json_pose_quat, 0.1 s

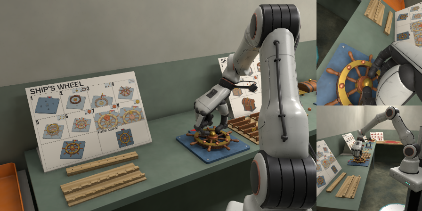R 330 -446 45, -6 -7 -100, 71 70 -9, 14, tips 24 40 155, 26 88 156, 9 63 99, -14 59 88, -31 58 79. Base. Camera 81 583 603, 39 -84 -38, -91 -42 -1
{"arm": {"position": [0.330, -0.446, 0.045], "rotation": [0.013, -0.384, -0.923, 0.041], "gripper": 0.014, "thumb": [0.024, 0.040, 0.155], "index": [0.026, 0.088, 0.156], "middle": [0.009, 0.063, 0.099], "ring": [-0.014, 0.059, 0.088], "little": [-0.031, 0.058, 0.079]}, "base": [0.000, 0.000, 0.000]}

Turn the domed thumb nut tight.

{"arm": {"gripper": 0.011, "thumb": [0.012, 0.043, 0.155], "index": [0.037, 0.085, 0.156], "middle": [0.009, 0.063, 0.098], "ring": [-0.014, 0.059, 0.087], "little": [-0.030, 0.058, 0.079]}}
